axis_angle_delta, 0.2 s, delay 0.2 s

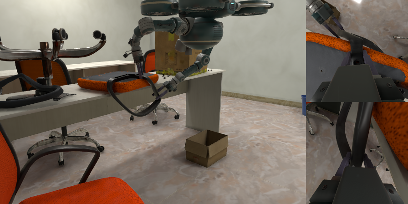R 226 207 674, 36 74 -57, 91 -15 39, 39. L 220 337 835, -6 -17 -98, -62 78 -10, 37. Camera -1031 1351 1075, 72 -64 -25, -67 -74 -1

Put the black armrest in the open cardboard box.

right position: 0.0 -0.1 -0.1; rotation: -0.08 0.58 -0.81 0.1; gripper: 7.0
left position: -0.1 0.1 -0.1; rotation: -0.07 0.97 0.23 0.3; gripper: 2.7
